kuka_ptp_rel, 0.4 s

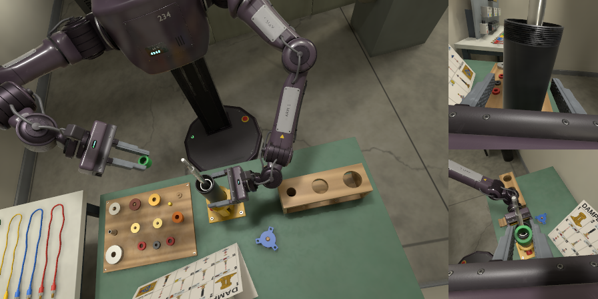R joints 113 61 -88 108 -57 29 -93, 521 -109 1230, 27 69 -67, 93 -36 0, 25. L joints 64 30 -102 63 4 59 -119, 547 -26 931, -10 -99 -10, -100 10 0, 84. Torso joints 764. Base. Camera 816 133 1745, -44 -8 -89, 25 95 -21

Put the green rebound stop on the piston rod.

R: PTP_REL {A1 0.45, A2 -5.96, A3 -0.88, A4 -1.93, A5 2.57, A6 -2.10, A7 3.57}
R: GRIP(0.1)
L: PTP_REL {A1 -0.03, A2 0.12, A3 -0.04, A4 0.32, A5 0.01, A6 -0.16, A7 -0.01}
L: GRIP(26.3)
